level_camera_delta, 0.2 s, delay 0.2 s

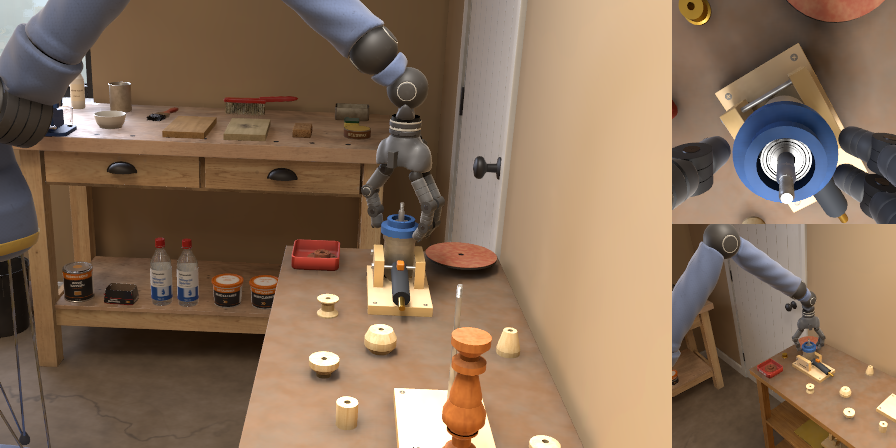R 143 506 1507, 1 100 0, 82 0 -57, 79, tips 0 -52 177, 15 50 178, -15 50 178. Base. Camera 1504, 1 32 95, 100 -4 0

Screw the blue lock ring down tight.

R501500501500501501491t500505500i500495500m500495500 B500500500
